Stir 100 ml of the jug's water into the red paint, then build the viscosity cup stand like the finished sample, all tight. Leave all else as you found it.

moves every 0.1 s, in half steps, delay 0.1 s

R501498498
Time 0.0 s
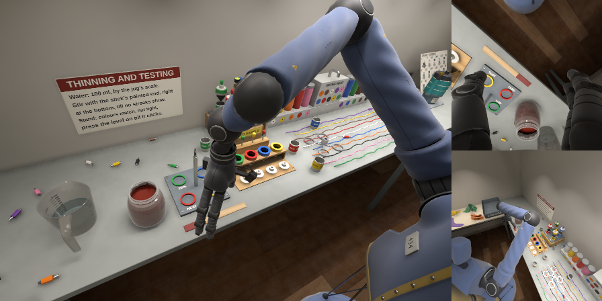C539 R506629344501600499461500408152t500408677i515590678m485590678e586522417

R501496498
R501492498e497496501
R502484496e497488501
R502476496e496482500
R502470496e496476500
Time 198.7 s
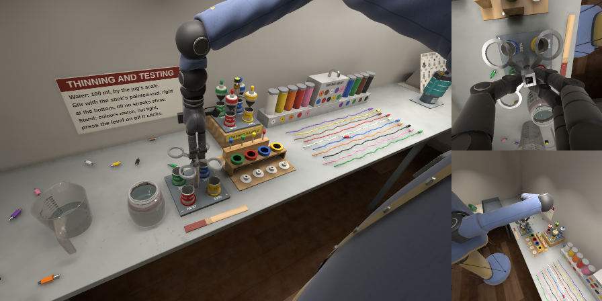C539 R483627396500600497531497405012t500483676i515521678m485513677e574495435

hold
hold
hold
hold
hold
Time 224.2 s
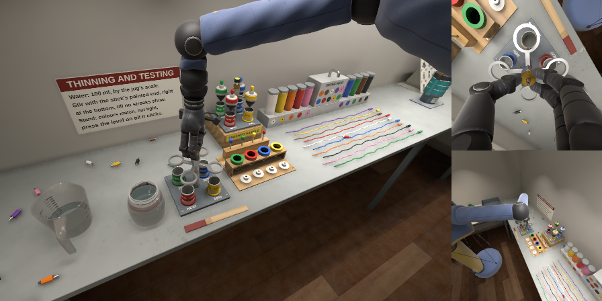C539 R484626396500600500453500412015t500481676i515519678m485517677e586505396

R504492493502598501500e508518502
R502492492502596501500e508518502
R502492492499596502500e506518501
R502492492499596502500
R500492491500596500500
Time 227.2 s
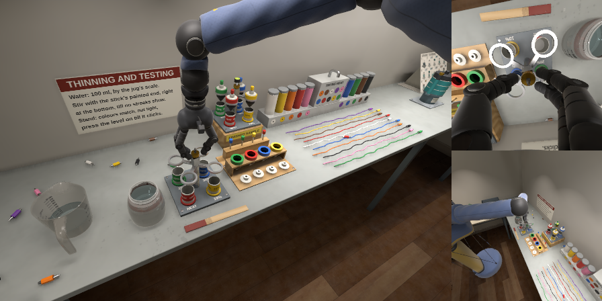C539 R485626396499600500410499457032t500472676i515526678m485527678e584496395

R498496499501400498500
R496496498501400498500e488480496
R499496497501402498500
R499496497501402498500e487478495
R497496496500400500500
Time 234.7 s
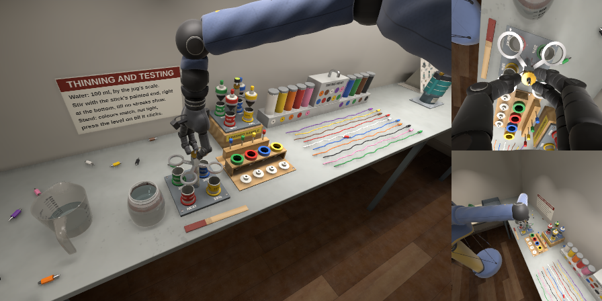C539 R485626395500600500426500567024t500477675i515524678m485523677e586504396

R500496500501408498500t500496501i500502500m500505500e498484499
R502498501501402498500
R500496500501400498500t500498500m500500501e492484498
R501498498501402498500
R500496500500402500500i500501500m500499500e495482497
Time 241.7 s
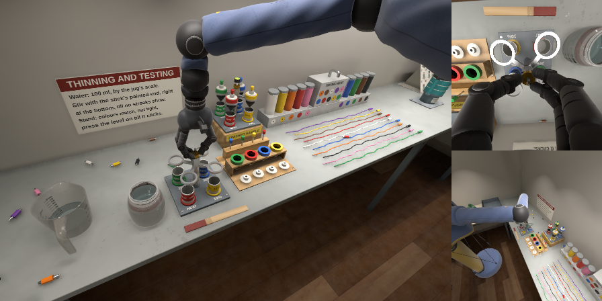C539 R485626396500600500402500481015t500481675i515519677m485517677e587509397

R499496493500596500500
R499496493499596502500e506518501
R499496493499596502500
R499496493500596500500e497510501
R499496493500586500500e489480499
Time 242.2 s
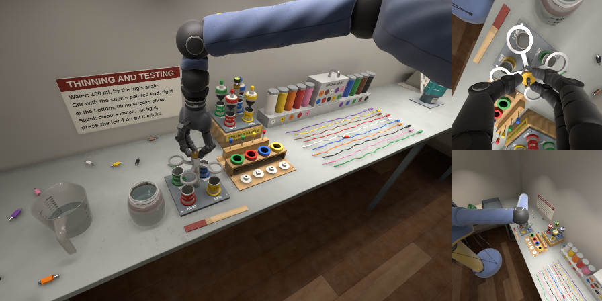C539 R485626395500600500423500564015t500481675i515519677m485518677e588512397

R498496495500568500500e486456497
R498496495500540500500
Re494490499
hold
hold
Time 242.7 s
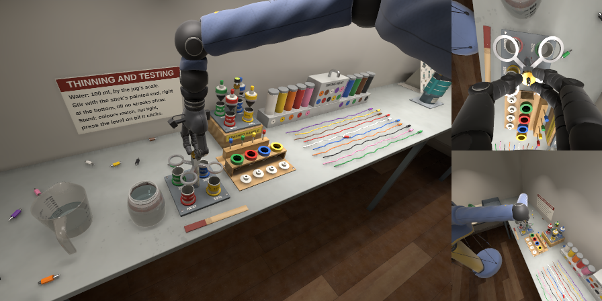C539 R485626395500600500448500585015t500481675i515519677m485518677e586505396

R500496496
Rt500518493i500485495m500486495
R500496496500496500500t500502500i500498500m500498500
R500496496500492500500t500499500i500501500m500501500
R500498496500486500500t500498500i500502500m500502500
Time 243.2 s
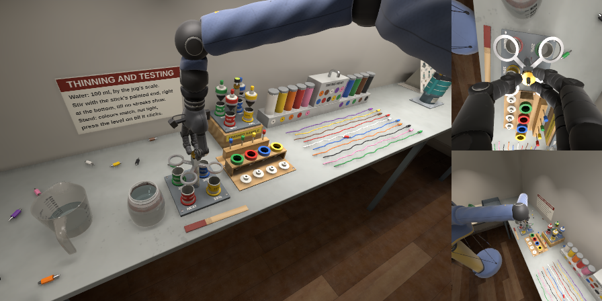C539 R485626395500600500445500584018t500479676i515521678m485519678e586505396

R500498496500474500500t500497499i500503499m500503499
R501498498500454500500t500495500i500504500m500506500
R501498498501432498500i500504500m500506500e494488499
R500496500501416498500t500496501m500506500
R500494500501406498500m500502500e492482498
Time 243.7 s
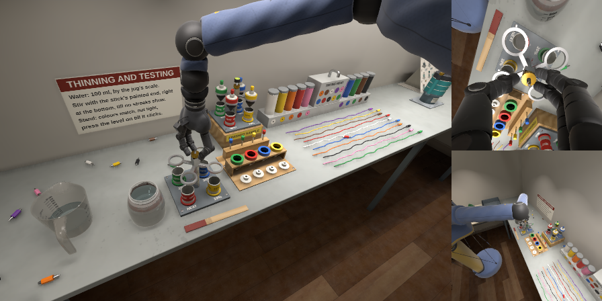C539 R485626395500600500412500548030t500474676i515526678m485526678e585503396

R500496500500402500500
R500496500500400500500e496486498
R500496500501400498500t500499500
R498496499501402498500e490480497
R498498499501402498500
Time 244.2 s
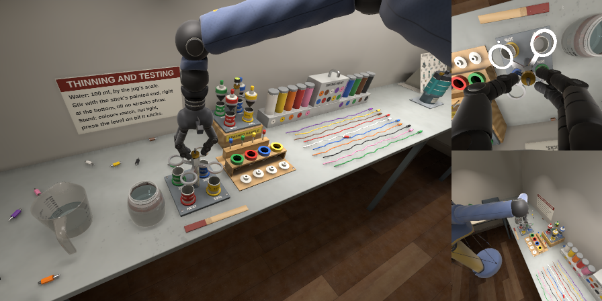C539 R485626396500600500408500461032t500472676i515526678m485527678e584498395

R498496499501402498500e490480497
R499496497500400500500
R499496497500400500500e493480496
R499498497501402498500
R496496498503402499500e482482495
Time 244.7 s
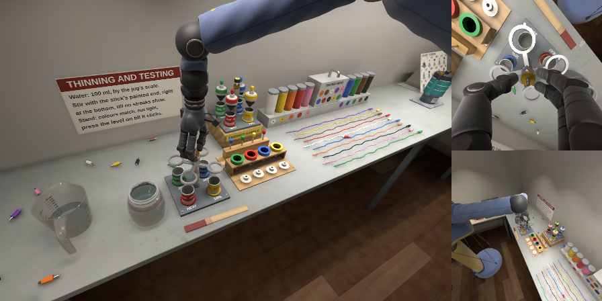C539 R484626396500600500475500403032t500472676i515526678m485527678e581492394

R495496497501402498500
R498496495501402498500e485478494
R498496495500400500500
R497496496500400500500e488476493
R500498496501400498500
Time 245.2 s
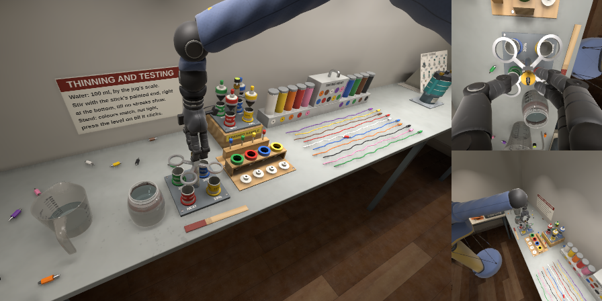C539 R484626396500600500561500421032t500472676i515526678m485527678e578485392

R498496495501398498500
R499496493501396498500e486474492
R500496496500396500500
R500496496500396500500e482474491
R501498494501398498500
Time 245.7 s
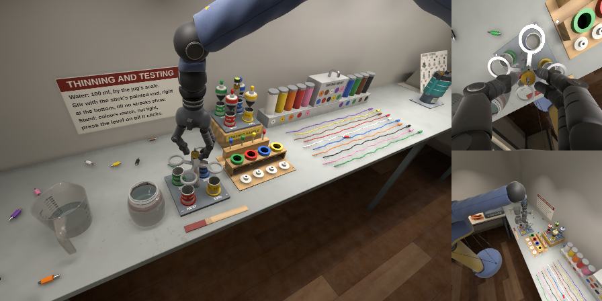C539 R483626395500600500600500504032t500472676i515526678m485527678e573477390

R500494496503398499500
R500496496501396498500e481474490
R502496496501398498500
R503496495501400498500e480472487
R503498495500404500500e488490493
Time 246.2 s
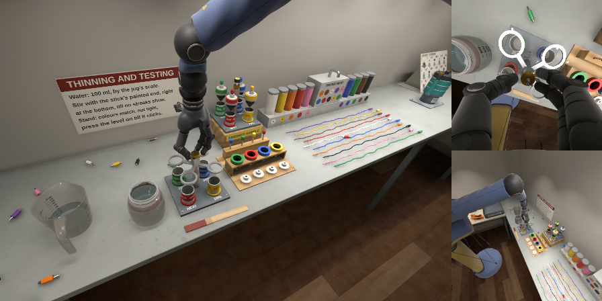C539 R484626395500600501556500583032t500472676i515526678m485527678e568469386

R502496496500416500500e513520509
R504498497501436498500e530544521
R504498497500466500500
hold
hold
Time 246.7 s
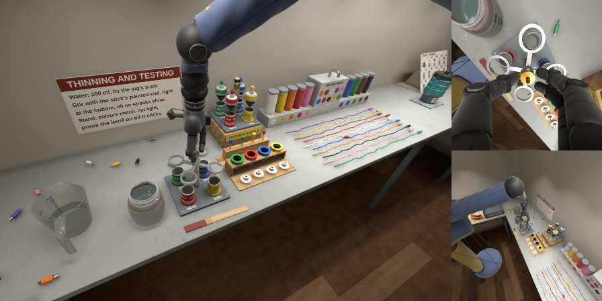C539 R484626395499600500512500599032t500472676i515526678m485527678e572473388

hold
hold
hold
hold
R501496498
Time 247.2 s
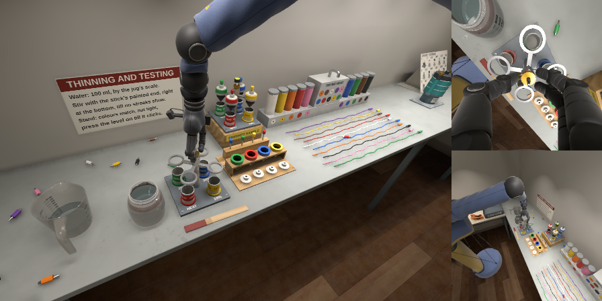C539 R484626394499600500512500599032t500472676i515526678m485527678e572473388

hold
hold
hold
Ri500499500
R500498496501502498500t500505500i500495500m500495500e502516505
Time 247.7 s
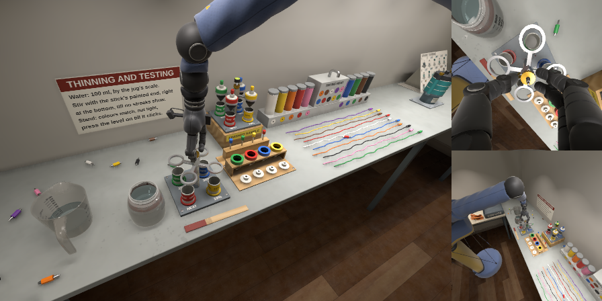C539 R484626394499600500512500599032t500472676i515526678m485527678e572473388

R500498496500504500500e507524508
R499498497500508500500i500495500e512528511
R499496497500514500500t500505500i500499500m500495500e514532512
R498496495500528500500t500505500i500501500e523550517
R498498495500544500500m500495500e533572523
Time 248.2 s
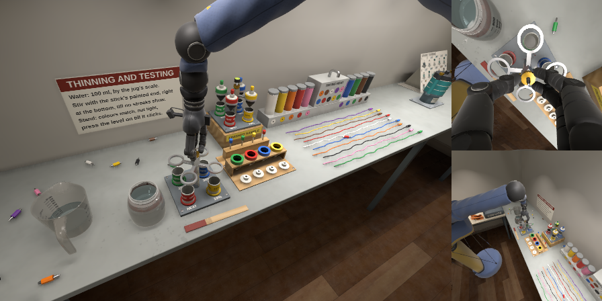C539 R484626394500600500524500597020t500479677i515523678m485521678e576480391

R499498497500566500500t500505498i500494498m500495498e530572521
R498498499500584500500t500517492i500483494m500485494
R499498497500592500500t500529485i500474490m500477490
R497496496499596502500t500532482i500473489m500475489
R499496497501598503500t500532483e511526506
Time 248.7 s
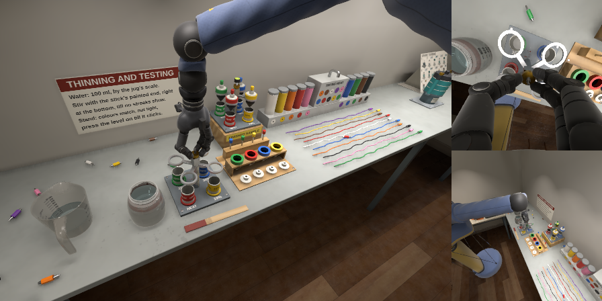C539 R483626395500600500584500555015t500481675i515520677m485518677e581493394

R501496498502598501500
R501496498500598500500m500476489
R501496498499594502500e507524504
R501496498499592502500e504512502
R501496498499594502500e502504501
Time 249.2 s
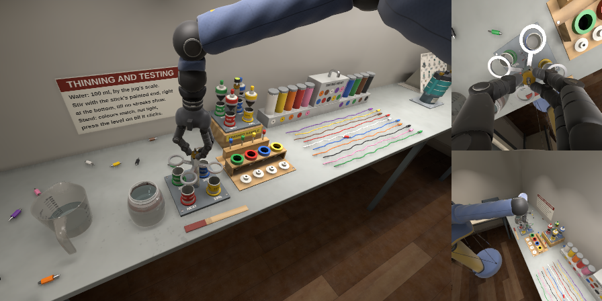C539 R483626395500600500596500471015t500481675i515520677m485518677e583498395

R502496496500596500500
R504496497500598500500
R504496497499598502500e505524503
R504496497499598502500
R505496496499598502500
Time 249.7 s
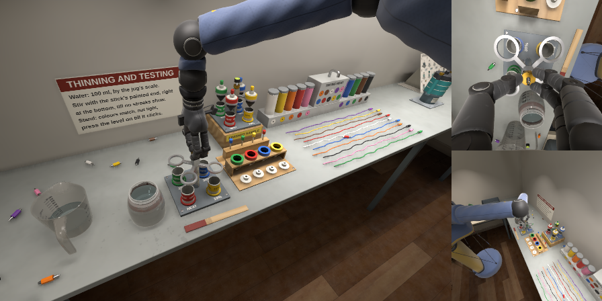C539 R484626396500600500537500407015t500481676i515519677m485517677e584502396

R505496496500598500500e505522503
R503496495500598500500
R504496493500598500500
R504496493499598502500e508522502
R504498493499598502500e506516501
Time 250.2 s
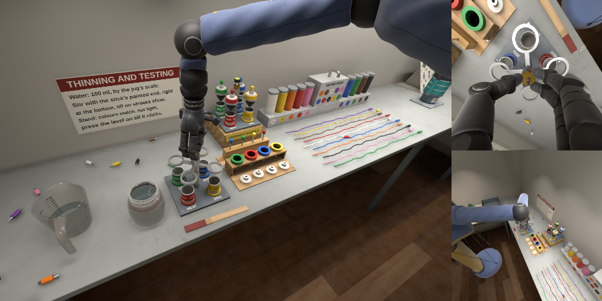C539 R485626396500600500450500413016t500481676i515518677m485520678e587507396

R501498494499600502500i500476490m500473488e502520501
R496498495499602502500i500480491m500469486e502516501
R494498499499596502500i500483492m500466485e494486499
R496500500499588502500e488458496
R495500502502578501500
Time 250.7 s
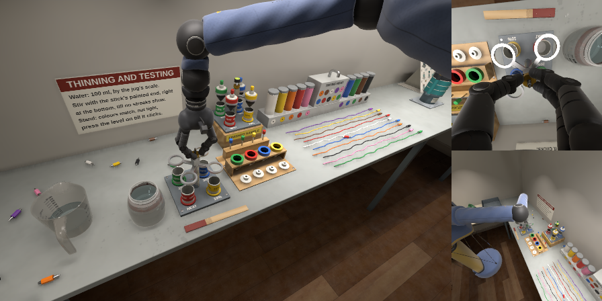C539 R485626394500600500402500481009t500486673i515510675m485524679e586504396

R496502503502572501500i500484492m500469487
R498506504499566502500e508516502
R500508504499560502500e506504501
R500508504501552503500e504498500
R500508504501544503500
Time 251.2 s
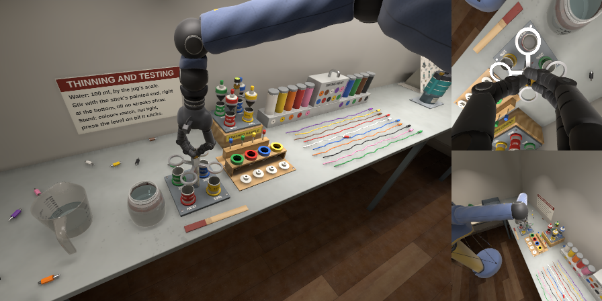C539 R485625394500600500407500536000t500491671i515504673m485522677e585503396

R502508505501530503500
hold
hold
hold
R503510504501498498500t500522489i500494497m500473489
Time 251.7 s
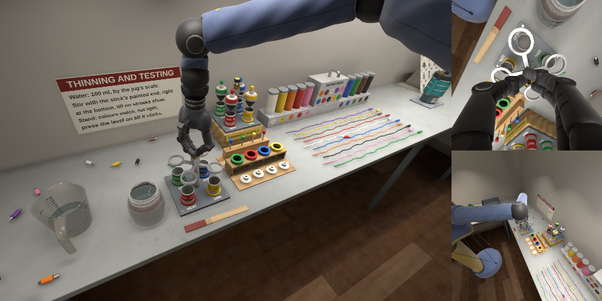C539 R485625394499600500412499547000t500490671i515501671m485520677e587504396

R503510504501494498500t500512495i500502500m500481493
R503510504500490500500t500494502i500516505m500496499
R502510505500480500500t500483505i500524506m500506501
R503510504501462498500t500480505i500524506m500508501
R504510502501440498500t500479506i500525507m500509502e494492499
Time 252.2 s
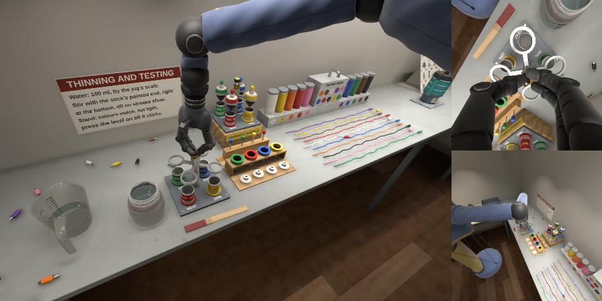C539 R485625395500600500406500533015t500479675i515510671m485523678e586503396

R502510501501420498500t500489502i500526508m500504500e492484498
R500510500503406499500t500499500i500528509m500501500
R498510499503400499500i500529510
R499512497502398496500t500503499i500529509e483486498
R498512495502396496500t500502500i500530509e483486498
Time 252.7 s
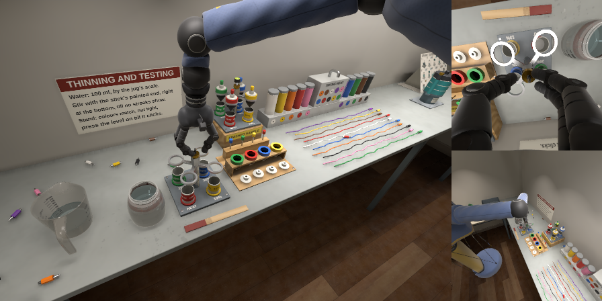C539 R485624396499600500411499454030t500471676i515520674m485527678e585498395

R499514493502396496500i500529508e483486498
R498504495503398499500i500498500e484482496
R497494496503402499500i500484497
R499494497501414498500i500482497
R499494497501432498500
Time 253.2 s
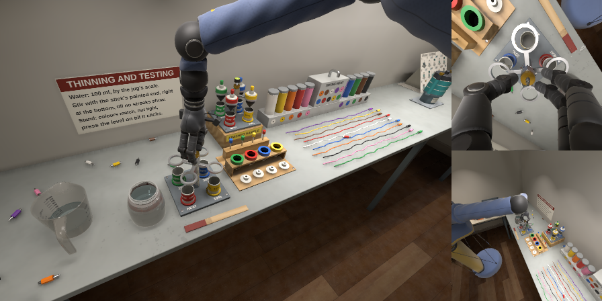C539 R484626396500600500480500402035t500472677i515532679m485527678e582493394

R499496497500460500500i500495499e492492498
hold
hold
hold
hold
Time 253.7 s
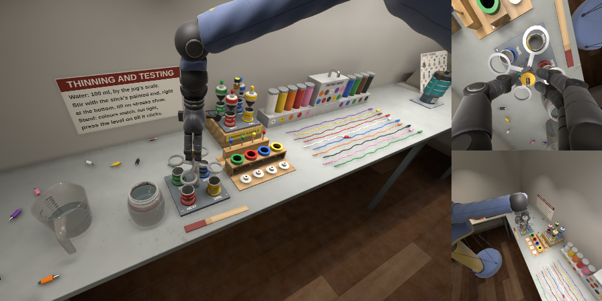C539 R484626396500600500498500400033t500472677i515527678m485527678e581491394

hold
R497498496502502501500t500505500i500494500m500495500
R497498496502504501500
R499496497500508500500t500505500i500494500m500495500
R501496498500514500500t500505500i500494500m500495500
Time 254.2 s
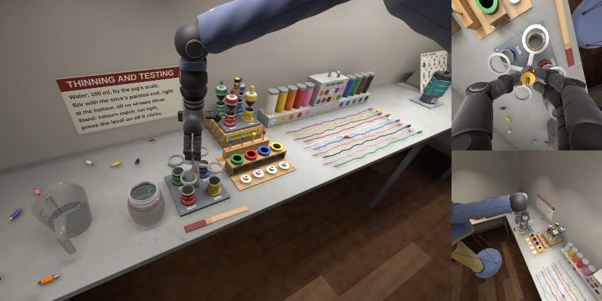C539 R484626396500600500495500400023t500476677i515522678m485523678e581492394

R502498496500528500500t500505500i500494500m500495500
R502498496500540500500t500500499i500499499m500495500
R502498496500550500500t500500499m500499500
R502498496500554500500t500514495i500489496m500491497e505512503
R501498498500556500500t500526489i500480492m500482492
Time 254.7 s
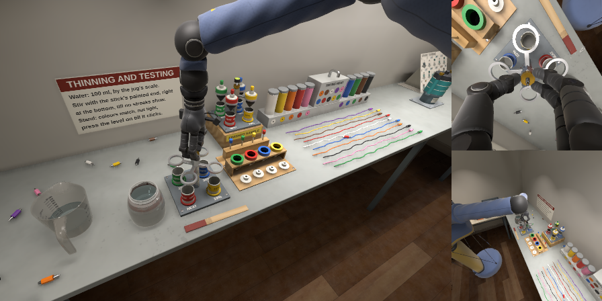C539 R484626396500600500459500409019t500478676i515519678m485520678e582494395

R499498497500556500500t500526489i500480493m500481492
R499498497499556502500t500529486i500478491m500478490
R498496499501556503500t500532484i500477490m500474488e504514502
R497496501502556501500t500534482i500477490m500470486
R496496500502556501500t500532483m500468486
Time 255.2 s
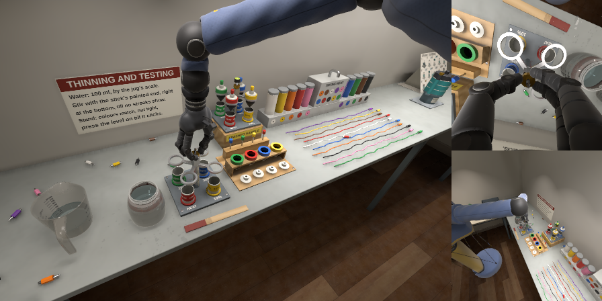C539 R485626395500600500420500440015t500481676i515514677m485522678e584497395

R495496502500552500500i500479491
R496496500500544500500i500480491
R496496500502528501500
hold
R495496504i500483492m500468485
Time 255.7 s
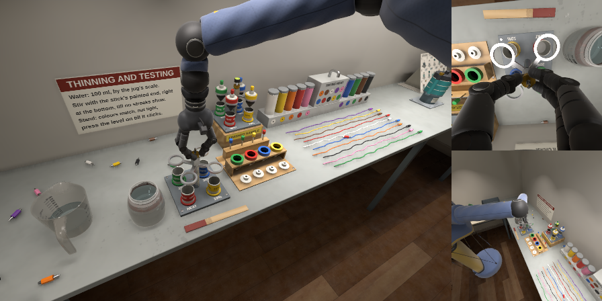C539 R485626395500600500406500467013t500481676i515511676m485522678e585500396

hold
R495496504500502500500
hold
Rt500519492i500491496m500481493
Rt500502500i500499500m500498500
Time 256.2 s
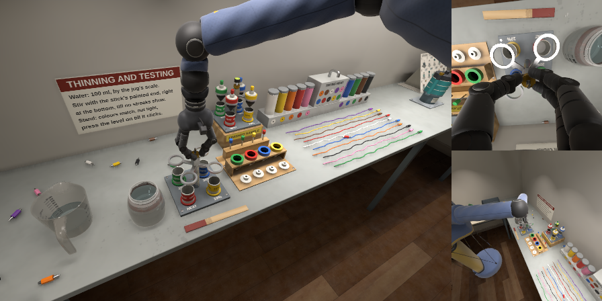C539 R485626395500600500406500467014t500481676i515512676m485522678e584500396

Rt500499500i500501500m500501500
Rt500498500i500503500m500502500
Rt500497499i500504499m500503499
Rt500494499i500512500m500506499
Rt500490500i500517501m500507500
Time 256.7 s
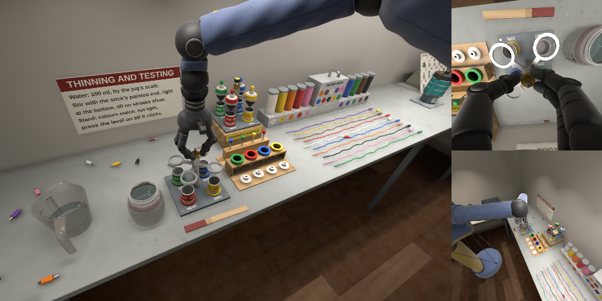C539 R485626395500600500405500468024t500475676i515517676m485526678e584500396

Rt500493500i500517501m500504500
Ri500511501m500501500
Rt500500501i500502501
Ri500498500
Ri500497500
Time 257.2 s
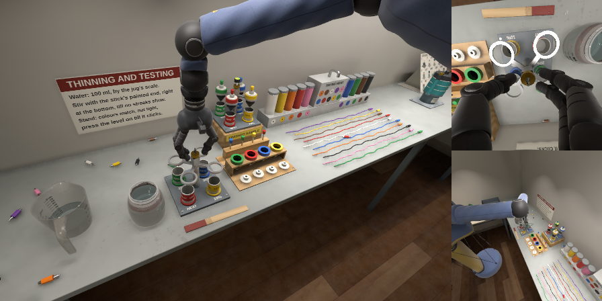C539 R485626396500600500405500468040t500469677i515532678m485530678e584500396

R499486497i500498500
R499464497e504480497
R491440491
R476422478
R450432457500502500500
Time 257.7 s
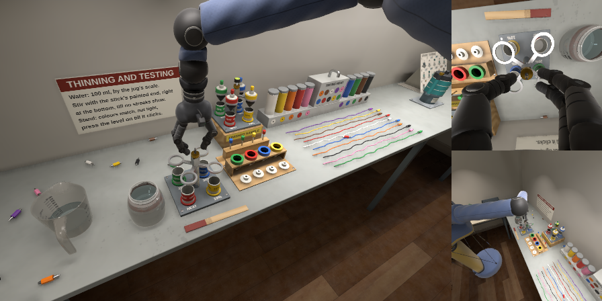C539 R482616394500600500405500468038t500469677i515530678m485530678e584494395

R421466439e421484491
R403498427e393492488
R396512423500502500500e380480478
R398514424500504500500e388482476
R402514424e391502475
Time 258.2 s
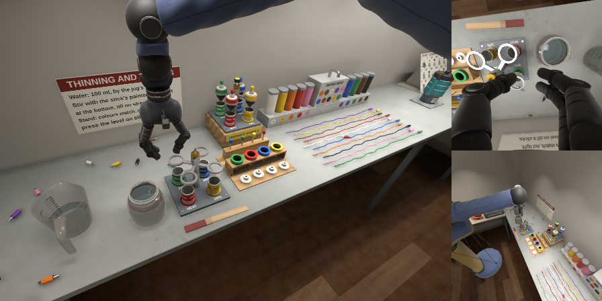C539 R458614377500600500405500470038t500469677i515530678m485530678e557488390

R403518423499502502500e393522474
R402518424e394526470
R399516425501502503500e398522466
R400516424e397524460
R400514424502502501500e397526456
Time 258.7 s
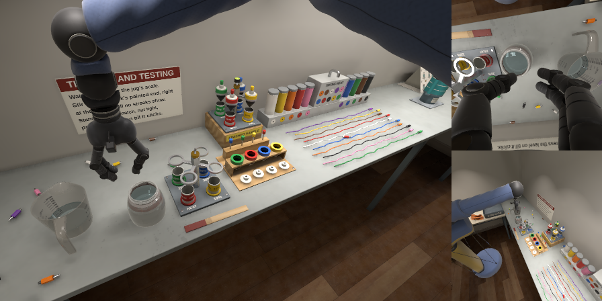C539 R432619358500600500404500472038t500469677i515530678m485530678e529493381

R400510424500502500500e398524449
R400510424499502502500e401522444
R400508424501502503500e402520438
R400508424501504503500e404526434
R400516424e405534431
